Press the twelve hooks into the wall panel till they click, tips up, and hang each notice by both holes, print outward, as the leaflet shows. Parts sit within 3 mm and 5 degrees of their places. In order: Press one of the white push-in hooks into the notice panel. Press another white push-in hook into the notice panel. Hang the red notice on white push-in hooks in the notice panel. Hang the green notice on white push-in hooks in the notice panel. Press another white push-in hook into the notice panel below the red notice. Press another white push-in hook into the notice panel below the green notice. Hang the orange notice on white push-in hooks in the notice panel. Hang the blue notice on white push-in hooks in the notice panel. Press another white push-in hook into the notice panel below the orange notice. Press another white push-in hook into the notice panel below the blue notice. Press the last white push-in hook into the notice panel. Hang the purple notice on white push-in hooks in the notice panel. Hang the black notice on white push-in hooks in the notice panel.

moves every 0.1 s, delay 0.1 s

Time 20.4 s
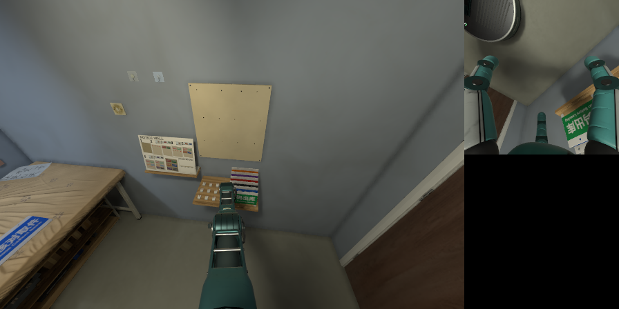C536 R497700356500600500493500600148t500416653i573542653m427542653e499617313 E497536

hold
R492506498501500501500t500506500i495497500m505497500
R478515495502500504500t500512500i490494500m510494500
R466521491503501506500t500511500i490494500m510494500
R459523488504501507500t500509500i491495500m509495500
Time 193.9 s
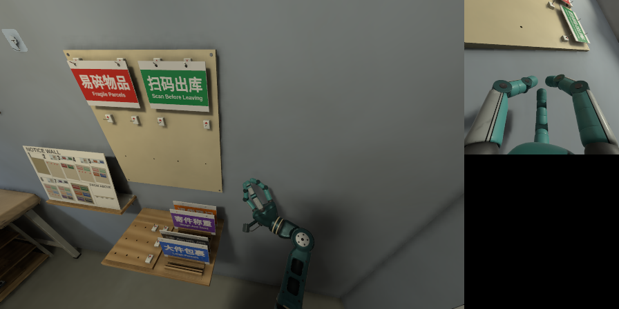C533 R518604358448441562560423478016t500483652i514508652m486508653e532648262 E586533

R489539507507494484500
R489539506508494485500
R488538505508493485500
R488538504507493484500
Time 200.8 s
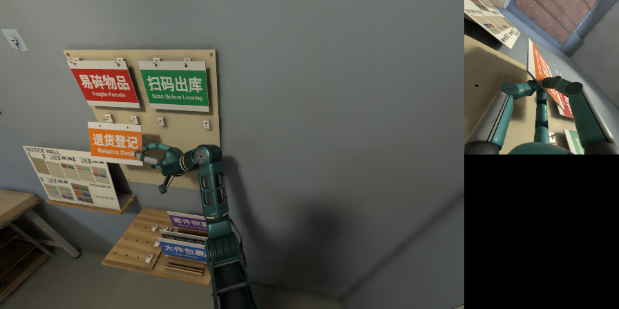C533 R427569359404482521516402488000t500493651i509505652m495503651e496610303 E586533

R495493509499500500500
R500498509
R502500506
hold
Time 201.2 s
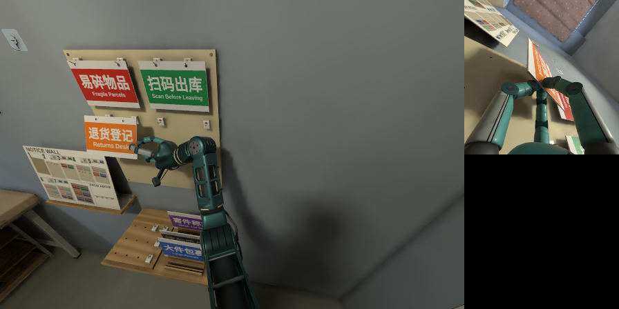C533 R422565362404482522516402492000t500493651i509505652m495503651e494605305 E586533

hold
hold
R501502504498499501500
R501503509496499502500
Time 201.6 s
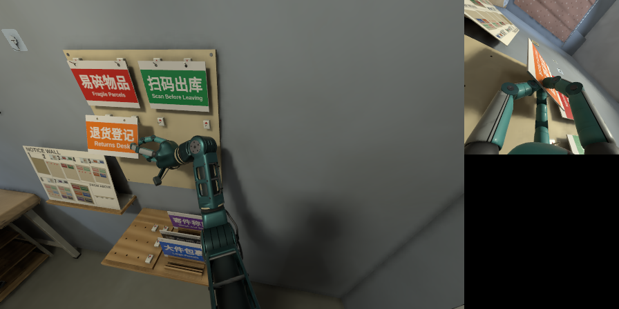C533 R423565363404482522516402491000t500493651i509505652m495503651e494605305 E586533

R501504510
R501504508
R501503507
R501503507
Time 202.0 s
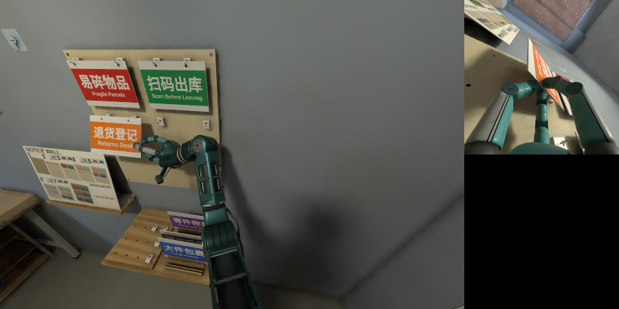C533 R423566367404481521518402495000t500493651i509505652m495503651e495603306 E586533

R502504508
R502503507
R501502506
R500502504
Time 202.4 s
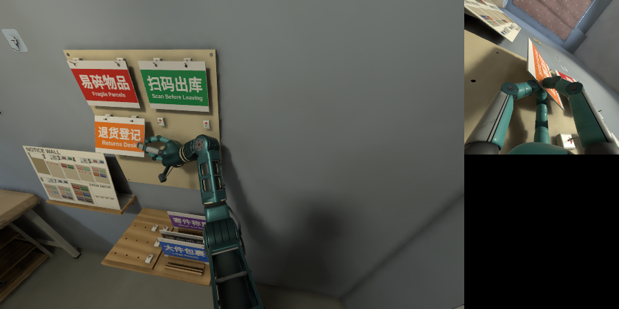C533 R423568370404481521518402495000t500493651i509505652m495503651e495602307 E586533

hold
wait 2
Rt500518488i475486481m521488482
Rt500507495i487493491m509495492
Rt500493500i501501499m495503500
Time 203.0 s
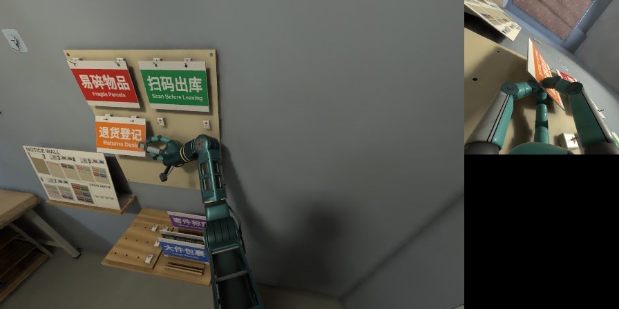C533 R423568372404481521518402495000t500493651i509505652m495503651e496601307 E586533

Rt500489501i507504501m490506502
Rt500488502i507504501m488507503
Rt500491501i506504501
R500500500500499500500t500498500i502501500m497502500
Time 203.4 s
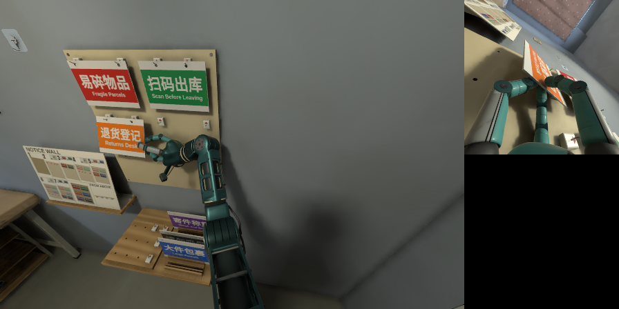C533 R423568372404481522518402495016t500483652i514508652m487508652e496601307 E586533

Rt500501500
R500500500501503498500t500502500m501499500
R500500499504509495500
R499501499506512494500
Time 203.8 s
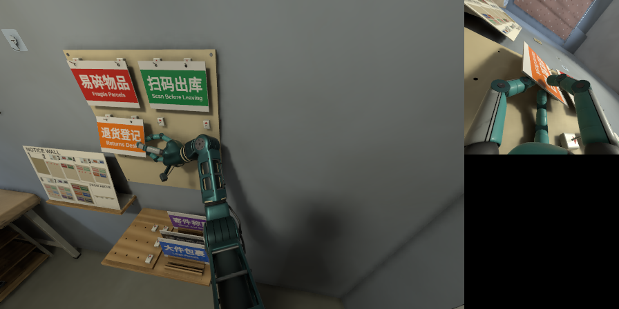C533 R423569372404482522517402494022t500481652i517510652m483510652e495601307 E586533

R499501501507513493500
R500501504508514493500
R500501505509514494500
R500502506509514495500
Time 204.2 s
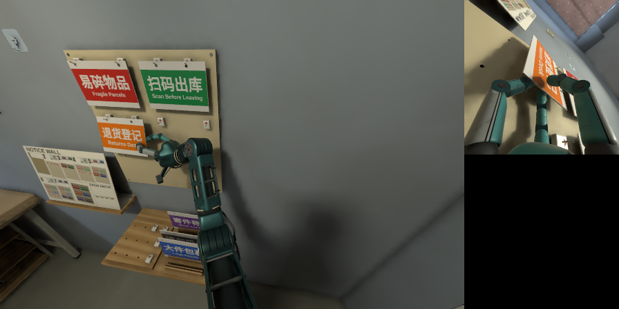C533 R423569373408488537506402483021t500481652i516510652m484509653e491606304 E586533

R499502505509514495500
R499501505510515495500
R500501506511515496500
R503501504509511497500
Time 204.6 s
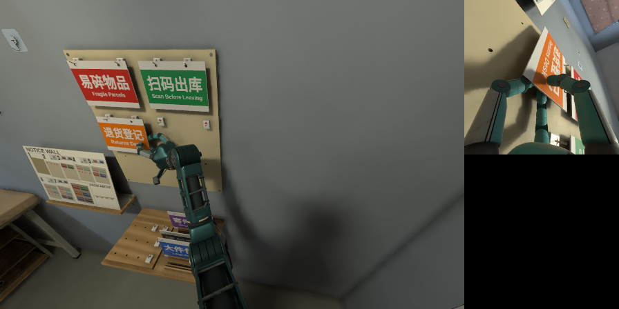C533 R424570376418488556491406468021t500481652i516509652m484509653e486611299 E586533

R508501501
R513500498501502500500
R517500495
R519500489
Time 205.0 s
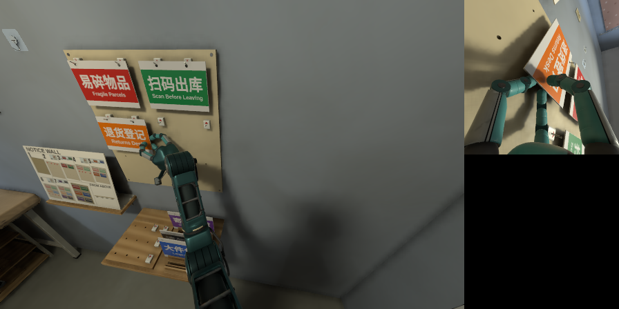C533 R426570377424486563485409462021t500481652i516509652m484509653e485614296 E586533

R519500482
R523507479500498500500
R531520481501495500500
R537532485501493501500
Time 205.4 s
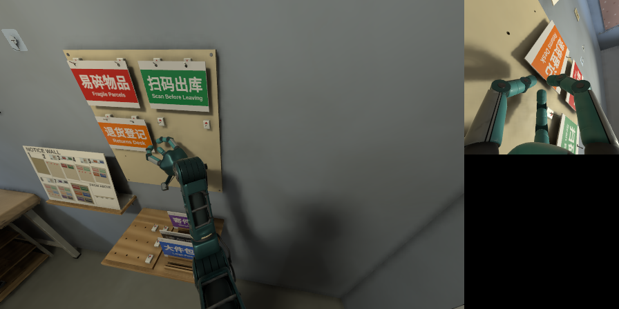C533 R436572370424486563485409462021t500481652i516509652m484509653e490620295 E586533

R539537487501492501500
R539538487502492501500
R538538486502493501500
R537538485501493501500
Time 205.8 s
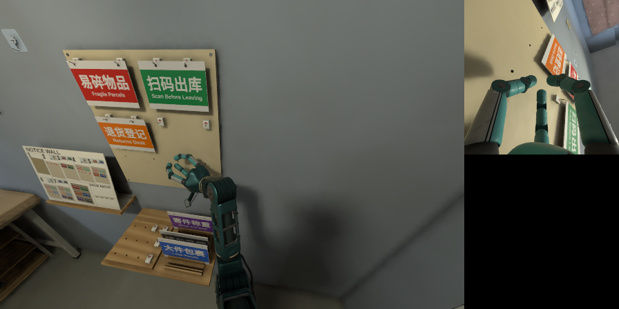C533 R452587364418484554491409459021t500481652i516509652m484509653e505633287 E586533

R537538485501493501500
R537539485502493501500
R536539485502494501500
R535540483501494501500
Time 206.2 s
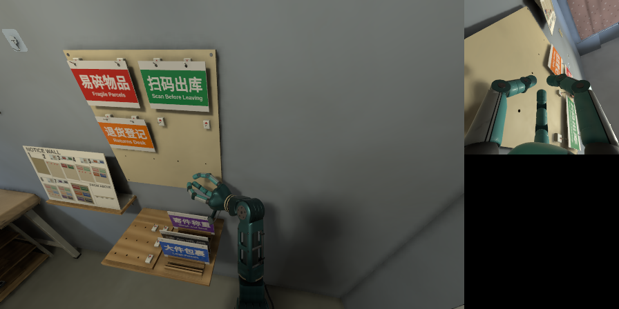C533 R467601358413482546496410456021t500481652i516509652m484509653e517643275 E586533

R533540482501494501500
R531541481501494502500
R529542481501495502500
R526543480502495502500
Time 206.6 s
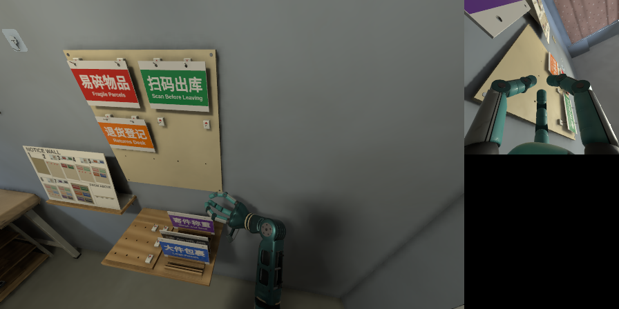C533 R483621349410479537502411454021t500481652i516509652m484509653e523649263 E586533

R521545479502494503500
R515546478502494503500
R508546478502494503500
R502546479502495502500
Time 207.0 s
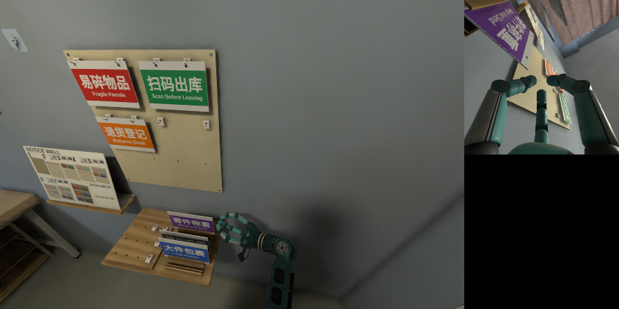C533 R493640340408473529510413452021t500481652i516509652m484509653e525652254 E586533

R498545479502495502500
R495544478502495503500
R493542478501495503500
R489535481501496502500
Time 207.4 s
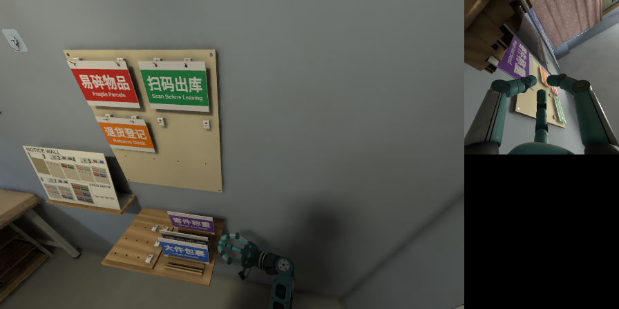C533 R493660330407468521518415451021t500481652i516509652m484509653e524653249 E586533

R485525486501497501500
R483514492501498500500
R484503498
R489497501
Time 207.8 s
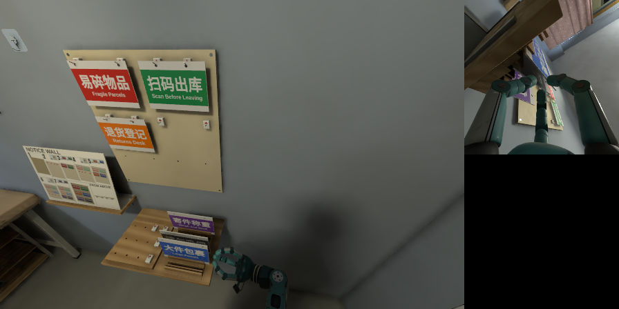C533 R487672324407466516523416450021t500481652i516509652m484509653e523654248 E586533

R495498501
hold
hold
hold
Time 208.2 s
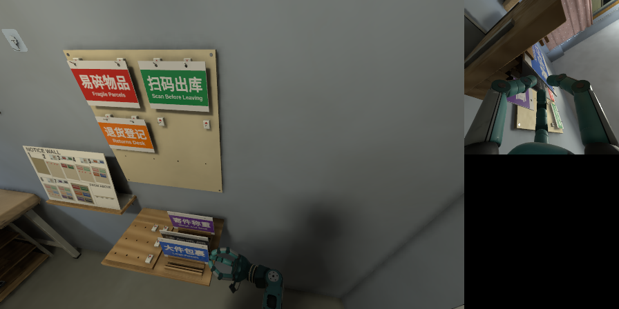C533 R484671324407466516522416450021t500481652i516509652m484509653e522654247 E586533

hold
hold
R496498501
R492496502
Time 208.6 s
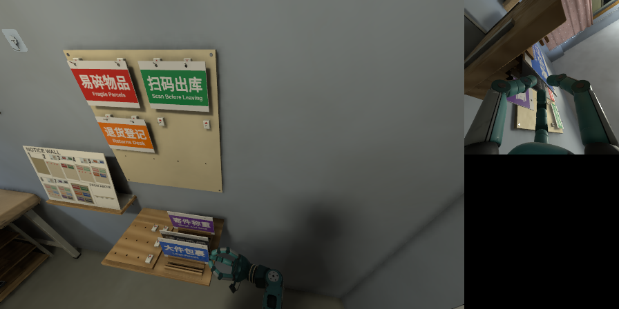C533 R484671324407466516522416450021t500481652i516509652m484509653e522654247 E586533

R490496502
R489496500
R491497499502500500500
R493498498503500500500
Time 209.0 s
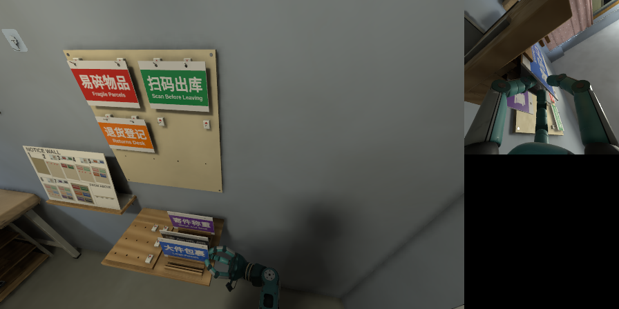C533 R480670325407466516522416450021t500481652i516509652m484509653e521654246 E586533

R495498499502500500500
hold
R499500500
Rt500503500i498499500m503498500
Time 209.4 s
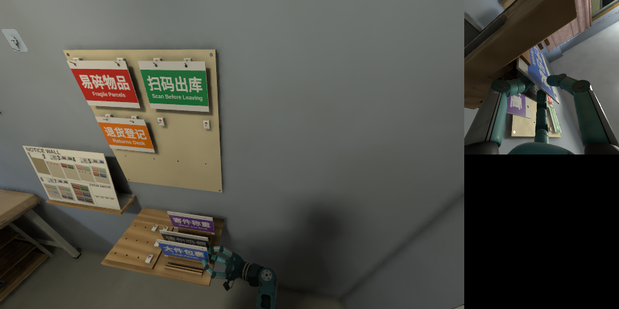C533 R478669324407466515522418448021t500481652i516509652m484509653e520655245 E586533

Rt500505500i496498500m505497500
Rt500505500
Rt500505500i496498500m505497500
Rt500505500i496498500m505497500
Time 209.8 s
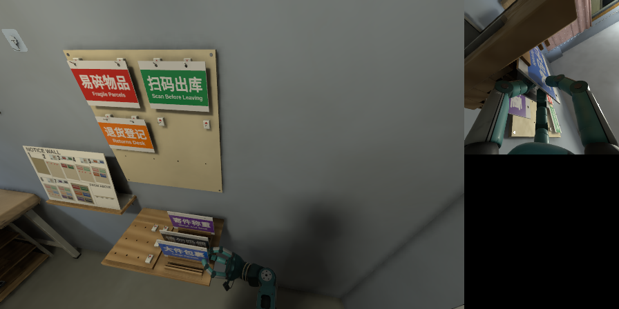C533 R477669324407466515522418448013t500486652i514508652m488507653e520655245 E586533

Rt500505500i496498500m505497500
Rt500505500i496497500m505497500
Rt500506500i500500499m505497500
Rt500507496i491495495m509495494
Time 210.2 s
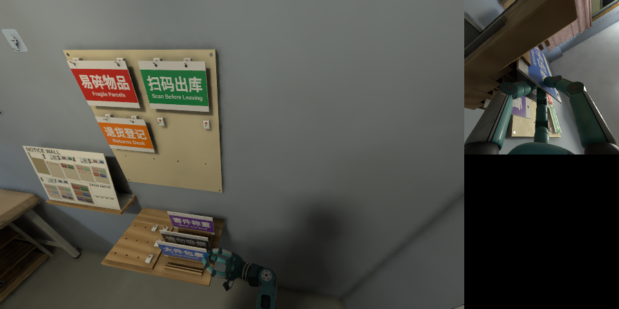C533 R478669324407466515522418448004t500490653i511506653m492504653e520655245 E586533

Rt500518488i477486483m523487482
Rt500528479i465480470m533481467
Rt500529477i464479465m535480463
R500498500t500524483i469482474m530483472
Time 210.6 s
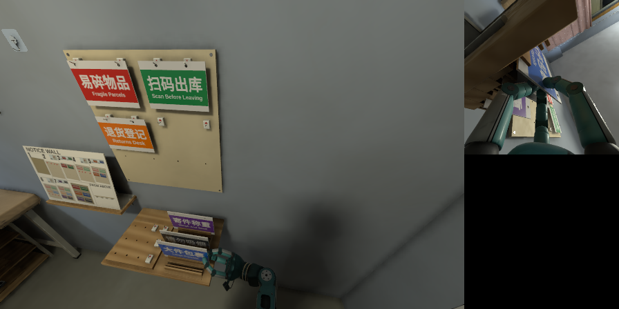C533 R478669324407466515522418448000t500493652i509505652m495503652e520655245 E586533

R500489500t500520486i473485479m526485478
R500478500t500520487
R501466502
R501456503499499501500
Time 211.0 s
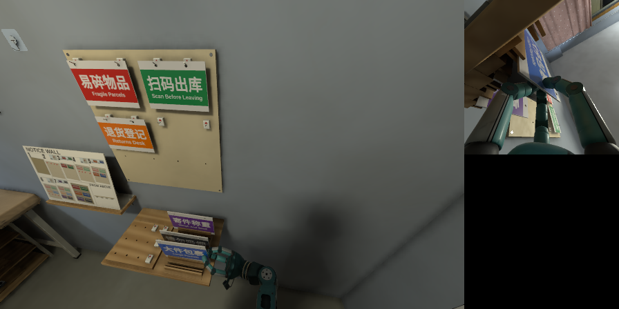C533 R477664324407466515522418448000t500493651i509505652m495503652e520655244 E586533

R501449503
R500445502499499501500
R500445500498500501500
R499448498497500501500t500522485i472484477m527484475
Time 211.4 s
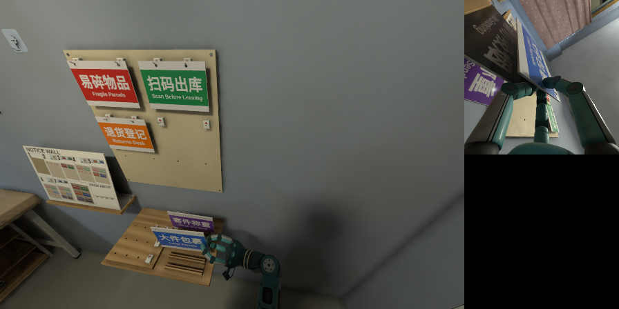C533 R478646325407466515523417449000t500493651i509505652m495503652e520655244 E586533

R500455500497499502500
R500462504497498503500t500521486i473484478m526485477
R501467508496498504500t500520487i473485479m526485478
R501469510495498503500
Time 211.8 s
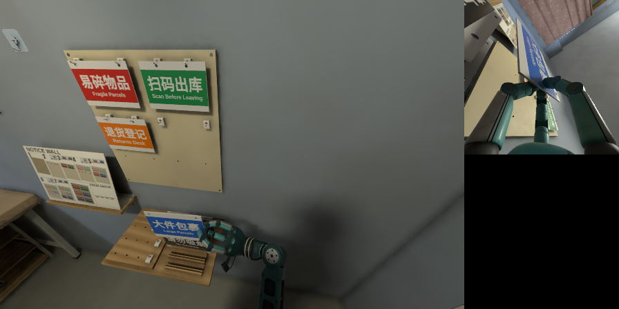C533 R478624325407465516524415453000t500493651i509505651m495503652e521654250 E586533

R501470511495499502500
R501470512496500502500
R501471513496500502500
R501471513495499502500
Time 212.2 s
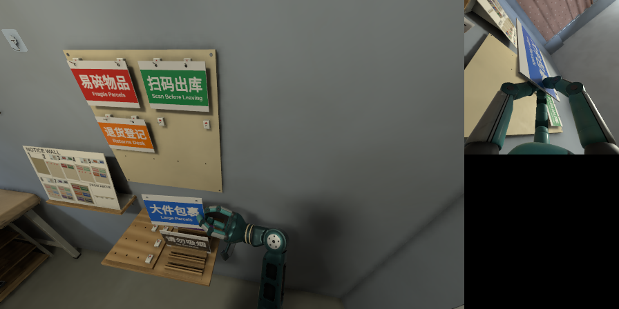C533 R478609330409463517528413460000t500493651i509505652m495503652e523650259 E586533

R502472513495500502500
R502472513495500502500
R501471513495500502500
R501471513495500502500
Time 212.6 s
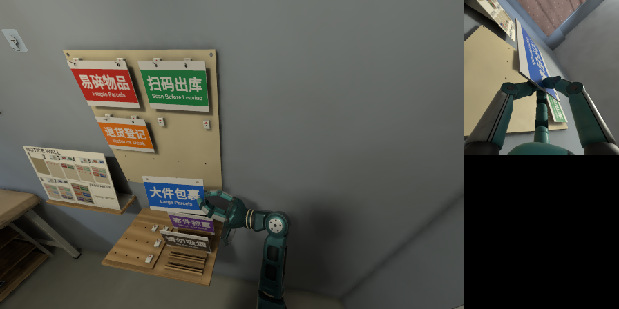C533 R479597336409462519530411467000t500493651i509505652m495503652e525645270 E586533

R501471512495501501500
R501471512495501501500
R501471512495500501500
R501471512495500501500
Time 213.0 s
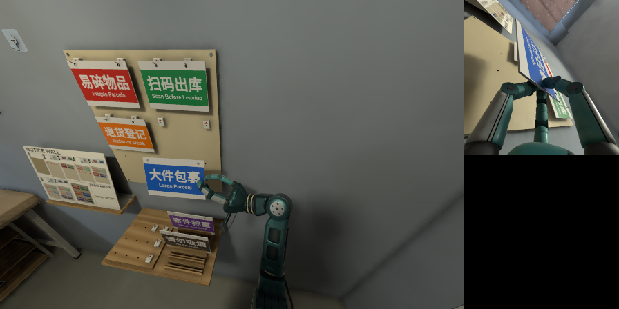C533 R479584342410462523532409474000t500493651i509505652m495503652e527638281 E586533

R501472511495501501500
R501472511495501502500
R501472512495501502500
R501474513495501501500
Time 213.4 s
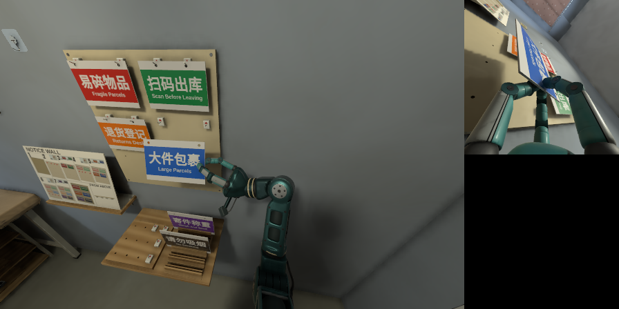C533 R479573347411463526533408480000t500493651i509505652m495503652e529630290 E586533

R502478514496501501500
R502484514497500501500
R502492513
R502497511
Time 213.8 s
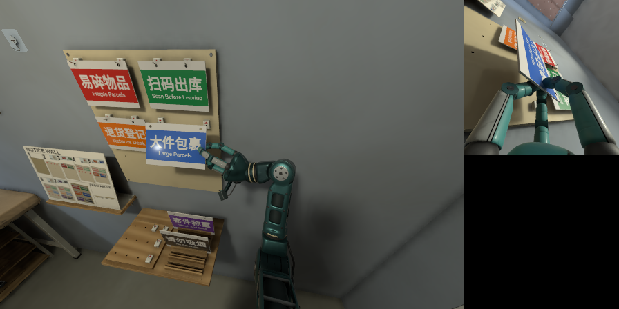C533 R480562353412464529534407487000t500493651i509505652m495503652e530621297 E586533

R501500506500501500500
hold
hold
hold
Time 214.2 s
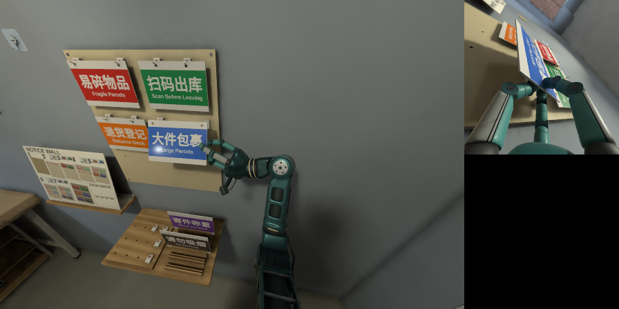C533 R480561357412464530534407487000t500493651i509505652m495503652e530619299 E586533

R501501504498500501500
R501503509497500503500
R501503509
R501504508
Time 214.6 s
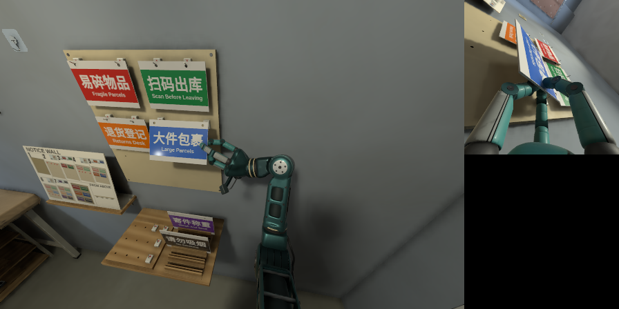C533 R481562358412463531535407489000t500493651i509505652m495503652e530619299 E586533

R501503507
R501504508
R501504508
R501503507
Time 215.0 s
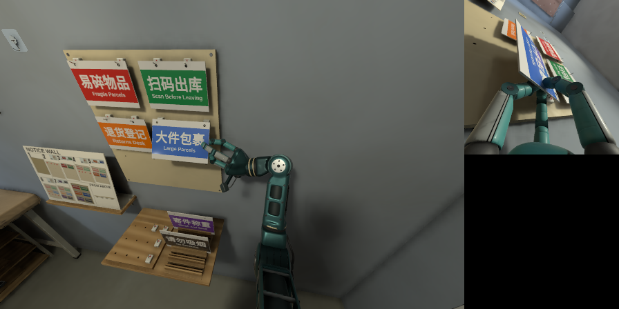C533 R481564362413462531536407489000t500493651i509505652m495503652e529618299 E586533

R501502505
R501502504
hold
hold
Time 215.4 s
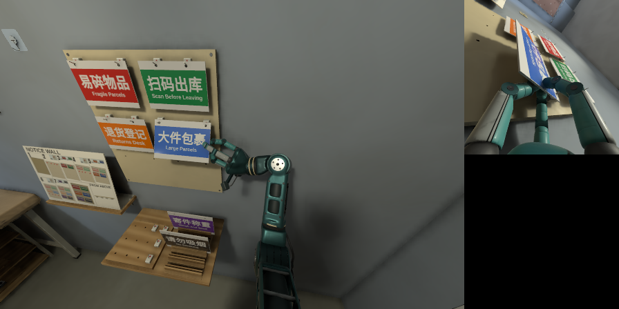C533 R481565365413462531536407489000t500493651i509505652m495503652e530618300 E586533

hold
Rt500518489i476486482m523487481
Rt500506495i487493491m510494491
Rt500493500i501501499m495503499
Rt500489501i506504501m489506501
Rt500489502i507504501m489507502
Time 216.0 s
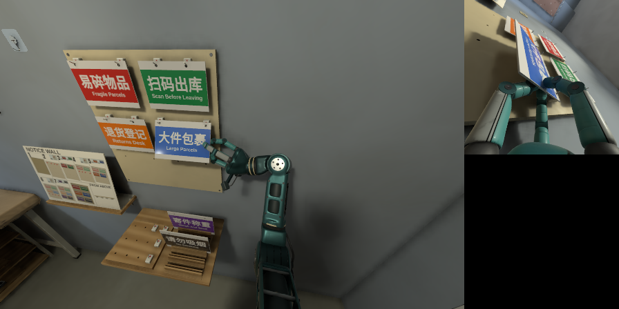C533 R481565365413462531536407489004t500490651i511506651m493504650e530618300 E586533

Rt500491502i506504501m491505502
Rt500498501i502501501m497502501
Rt500501500
R500500500501503498500
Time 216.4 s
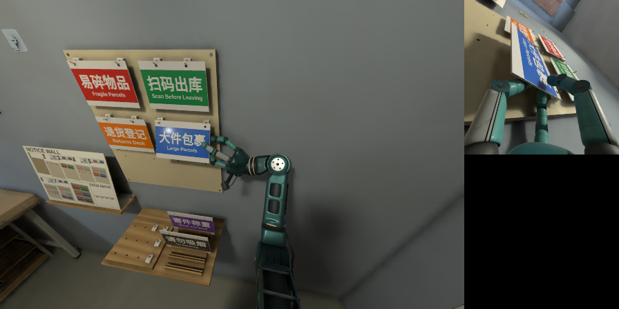C533 R481565365413462531536407489023t500480653i517510652m483510653e530618300 E586533

R500500499503508495500
R499501499506512493500
R499501501508514493500
R499500503508514494500m501500500
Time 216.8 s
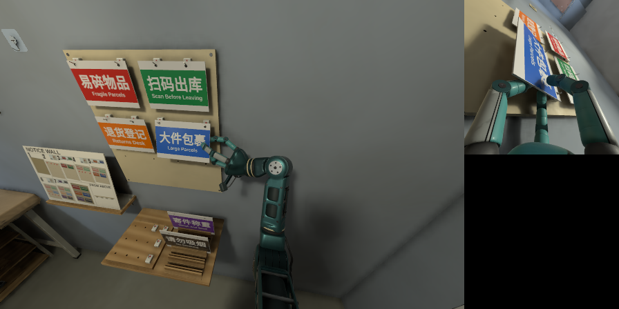C533 R481565365415467540527406479021t500482653i516509653m483510653e529620299 E586533

R499501504508514494500
R500501504509514494500
R500502504510514495500
R500501504510514495500
